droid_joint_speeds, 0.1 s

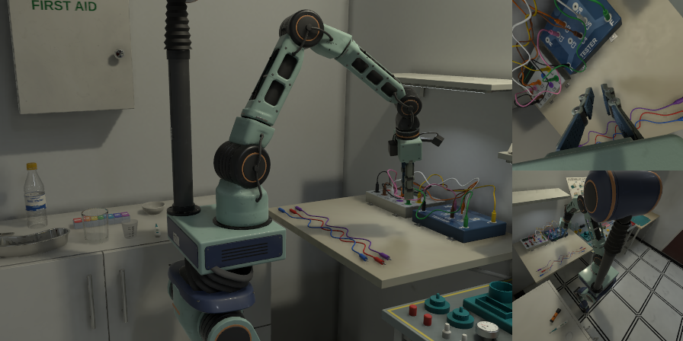R joints -11 24 -20 105 32 43 -1, 565 11 139, 25 20 -95, -43 -85 -30, 20. Torso joints 372. Base. Camera -482 -1178 555, 41 88 -23, 91 -42 0

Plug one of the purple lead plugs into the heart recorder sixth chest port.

[-0.07, 0.08, 0.17, 0.18, 0.48, 0.31, 0.71, 0.85, 0.000, 0.000, 0.000, 0.00]
